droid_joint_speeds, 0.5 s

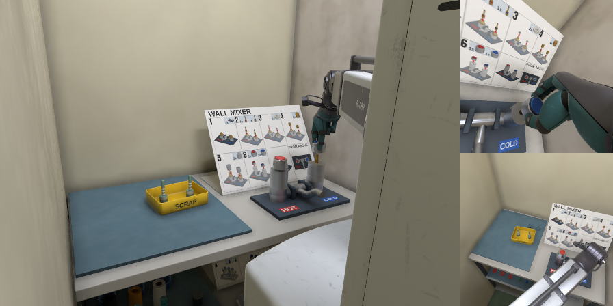R joints 29 92 88 2 -55 -2, 650 -316 179, 1 0 -100, 89 -46 0, 33, tips 16 23 122, 23 70 123, 7 71 123, -8 29 64, -17 31 56. Torso joints 699. Base. Camera -147 353 433, 88 -39 -28, -40 -92 2

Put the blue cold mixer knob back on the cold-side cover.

[0.00, -0.07, 0.001, 0.00, 0.07, 0.00, 0.81, 0.000, 0.000, 0.000, 0.000, 0.000, 0.000, 0.000, 0.000, 0.000, 0.000, 0.000, 0.000, 0.000, 0.000, 0.000, 0.000, 0.000, 0.000, 0.000]
